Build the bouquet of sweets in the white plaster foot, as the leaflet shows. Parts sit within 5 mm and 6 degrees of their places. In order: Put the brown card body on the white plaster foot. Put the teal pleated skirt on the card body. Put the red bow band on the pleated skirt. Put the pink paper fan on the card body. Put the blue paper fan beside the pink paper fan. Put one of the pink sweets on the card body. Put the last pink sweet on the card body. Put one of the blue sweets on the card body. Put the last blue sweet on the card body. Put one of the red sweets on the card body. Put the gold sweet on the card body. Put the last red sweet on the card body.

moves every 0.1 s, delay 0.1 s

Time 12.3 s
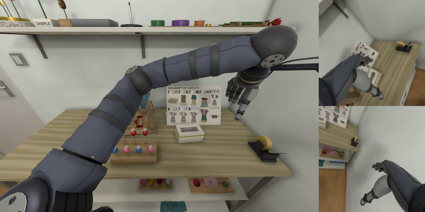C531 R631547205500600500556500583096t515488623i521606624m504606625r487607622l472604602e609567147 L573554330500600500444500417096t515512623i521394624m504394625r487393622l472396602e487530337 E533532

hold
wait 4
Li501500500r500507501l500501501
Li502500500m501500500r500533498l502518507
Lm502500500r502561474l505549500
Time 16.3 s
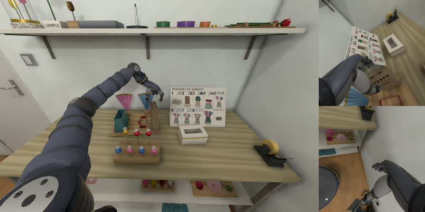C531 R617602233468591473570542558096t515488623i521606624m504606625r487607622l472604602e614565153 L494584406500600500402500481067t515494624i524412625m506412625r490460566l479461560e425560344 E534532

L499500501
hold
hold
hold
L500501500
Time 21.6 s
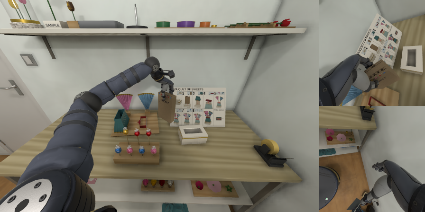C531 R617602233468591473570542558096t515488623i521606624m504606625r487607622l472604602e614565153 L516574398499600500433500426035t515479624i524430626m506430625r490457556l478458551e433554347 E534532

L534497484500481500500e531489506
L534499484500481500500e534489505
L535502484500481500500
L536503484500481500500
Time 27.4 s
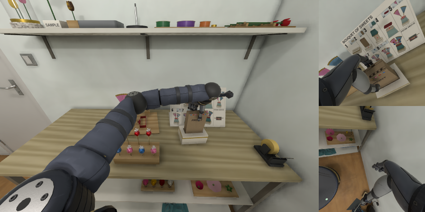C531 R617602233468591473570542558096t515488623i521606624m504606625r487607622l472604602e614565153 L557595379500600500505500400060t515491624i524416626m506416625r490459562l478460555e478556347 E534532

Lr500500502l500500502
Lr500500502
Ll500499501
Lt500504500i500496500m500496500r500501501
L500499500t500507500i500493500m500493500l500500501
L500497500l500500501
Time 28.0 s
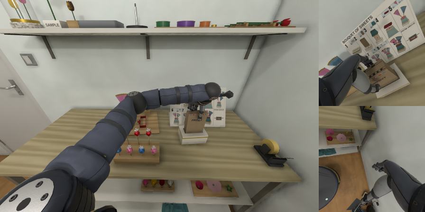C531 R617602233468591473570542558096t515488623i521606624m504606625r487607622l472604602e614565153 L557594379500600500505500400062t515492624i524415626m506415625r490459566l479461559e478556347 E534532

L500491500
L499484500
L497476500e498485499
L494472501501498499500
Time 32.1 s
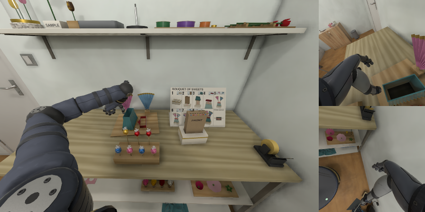C531 R617602233468591473570542558096t515488623i521606624m504606625r487607622l472604602e614565153 L433601396499597526600500504074t515498624i524409626m506409625r490460566l478461560e402561330 E534532

L520498506500503500500
L524500508499505500500
L521501508500505500500
L516501507500505500500
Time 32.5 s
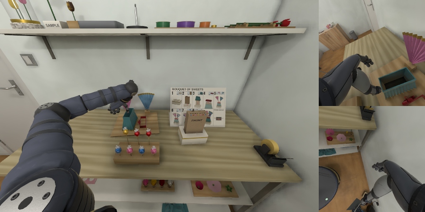C531 R617602233468591473570542558096t515488623i521606624m504606625r487607622l472604602e614565153 L441600399500597526600500499074t515498624i524409626m506409625r490460566l478461560e407559334 E534532

L509501505
L504501502500502500500
hold
L500500500
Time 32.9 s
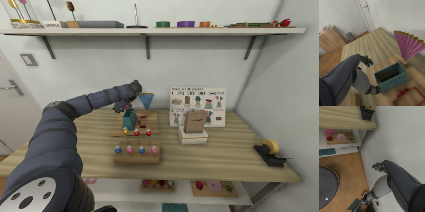C531 R617602233468591473570542558096t515488623i521606624m504606625r487607622l472604602e614565153 L446601401501597526600500494074t515498624i524409626m506409625r490460566l478461560e410560336 E534532

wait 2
L500501500
L500502501
L500507502
L500512503
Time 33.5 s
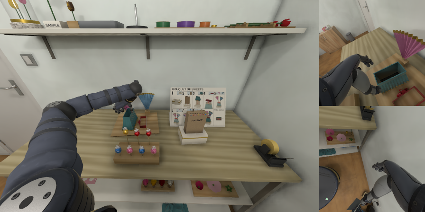C531 R617602233468591473570542558096t515488623i521606624m504606625r487607622l472604602e614565153 L446601401501597526600500494074t515498624i524409626m506409625r490460566l478461560e410560336 E534532

L500517504
L501520506
L501520506
L501517505
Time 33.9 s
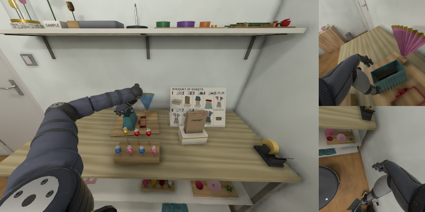C531 R617602233468591473570542558096t515488623i521606624m504606625r487607622l472604602e614565153 L446608403501597526600500494074t515498624i524409626m506409625r490460566l478461560e411561337 E534532

L500512503
L500508502
L500505501
hold
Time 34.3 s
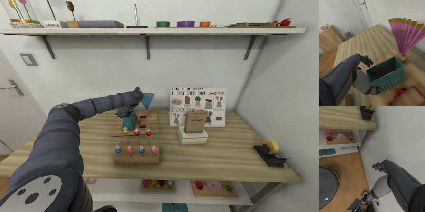C531 R617602233468591473570542558096t515488623i521606624m504606625r487607622l472604602e614565153 L447614404501597526600500494074t515498624i524409626m506409625r490460566l478461560e412563337 E534532

hold
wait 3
L499500499
hold
hold
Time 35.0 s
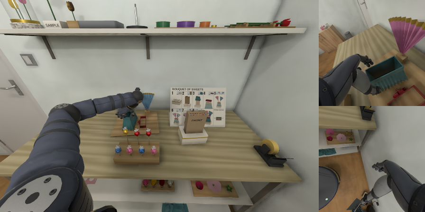C531 R617602233468591473570542558096t515488623i521606624m504606625r487607622l472604602e614565153 L446615404501597526600500494074t515498624i524409626m506409625r490460566l478461560e412563337 E534532

hold
Lt500495500i500504500m500505500
hold
Lt500495500i500504500m500505500
Lt500495500i500504500m500505500
Lt500495500i500505500m500505500
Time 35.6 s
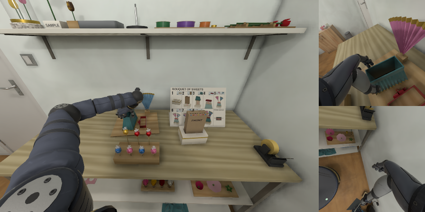C531 R617602233468591473570542558096t515488623i521606624m504606625r487607622l472604602e614565153 L446615404501597526600500494065t515493624i524413626m506414625r490460566l478461560e412563337 E534532

Lt500496500m500505500
Lt500496500i500505500m500505500
Lt500496500i500505500m500505500
Lt500496500i500505500m500505500
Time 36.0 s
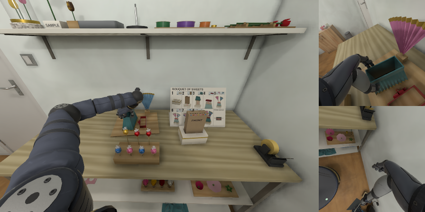C531 R617602233468591473570542558096t515488623i521606624m504606625r487607622l472604602e614565153 L446615404501597526600500494054t515488624i524418626m506420626r490460566l478461560e412563337 E534532

Lt500496500i500505500m500505500
Lt500496500i500505500m500505500
Lt500501500i500505500m500500499
Lt500499500i500501500m500501500
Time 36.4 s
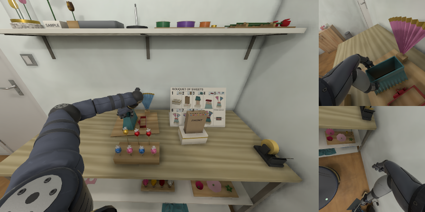C531 R617602233468591473570542558096t515488623i521606624m504606625r487607622l472604602e614565153 L446615404501597526600500494046t515485624i524424626m506425626r490460566l478461560e412563337 E534532

Lt500490499i500503499m500505499r500500499l500500499
Lt501481497i499507499m500509498r500500497l501500497
Lt502477496i499510498m500511497
L500499500i499510498r500500497l501499497
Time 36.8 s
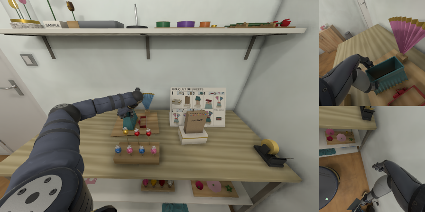C531 R617602233468591473570542558096t515488623i521606624m504606625r487607622l472604602e614565153 L446615404501597526600500494043t515483624i524425625m507426625r490460564l479461558e412563337 E534532

L500498500t502478496i499512498m499513497r500500497l501499497
L500494500t501478495m499513496r500500497
L500488500501501500500r500500497l500500498
L502480500501502499500
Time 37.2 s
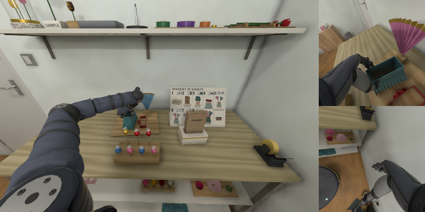C531 R617602233468591473570542558096t515488623i521606624m504606625r487607622l472604602e614565153 L446613404501597526600500494042t515483624i524426625m506427625r490460561l479460554e412563337 E534532

L505473499501504498500m500511497r500499497l500500498e495491498
L510467498502508496500e495489495
L516464497503512495500e493491495
L521462496504515495500r499499499l500499499e495492496
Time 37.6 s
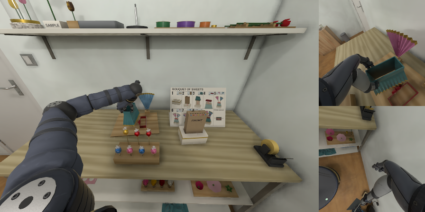C531 R617602233468591473570542558096t515488623i521606624m504606625r487607622l472604602e614565153 L450601404508596528599496485042t515483624i524427625m506427625r490459558l479460552e410560336 E534532

L527460494504517495500
L532460493504518496500
L535462492505518497500r500499499l500499499
L538464491505518497500
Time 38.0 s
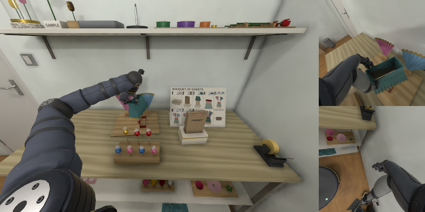C531 R617602233468591473570542558096t515488623i521606624m504606625r487607622l472604602e614565153 L462584401521593530591492460042t515483624i524427625m507427625r490459557l478459552e409556335 E534532

L541466490504519498500
L543468489504519499500
L545470489504519500500e517487509
L547472489503519501500
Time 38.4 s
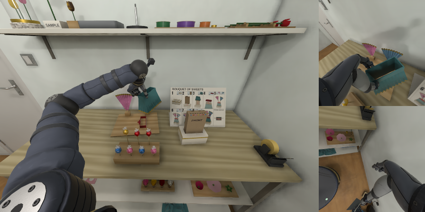C531 R617602233468591473570542558096t515488623i521606624m504606625r487607622l472604602e614565153 L481569396532591528577493436042t515483624i524427625m507427625r490458556l478458551e414553338 E534532

L548474488503519502500
L549478487502519502500
L550481488502519502500
L551483488502518503500e529486509
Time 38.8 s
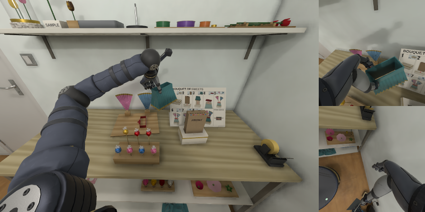C531 R617602233468591473570542558096t515488623i521606624m504606625r487607622l472604602e614565153 L501558390536591522556498417042t515483624i524427625m507427625r490458556l478458551e424547343 E534532

L552486487501518504500
L553491487500519505500
L554495488499519505500
L552500489499517505500
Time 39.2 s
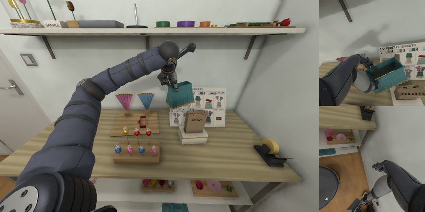C531 R617602233468591473570542558096t515488623i521606624m504606625r487607622l472604602e614565153 L524553384534593513531502405042t515483624i524427625m507427625r490458556l478458551e439542346 E534532

L550505490498516506500e537493503
L542508492498514506500
L532507494498510504500
L520506496499506503500
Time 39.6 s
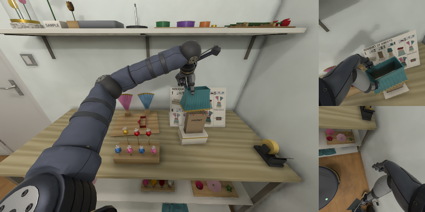C531 R617602233468591473570542558096t515488623i521606624m504606625r487607622l472604602e614565153 L543556379527596503509500400042t515483624i524427625m507427625r490458556l478458551e455539348 E534532

L509503498500503501500
L502501499500501500500
L500500500
L500500500
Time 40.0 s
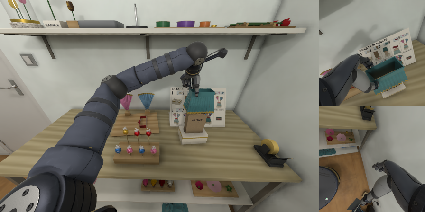C531 R617602233468591473570542558096t515488623i521606624m504606625r487607622l472604602e614565153 L547557378526597501505500400042t515483624i524427625m507427625r490458556l478458551e460539347 E534532

hold
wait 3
L500501500
L500504500
L500507500500501499500
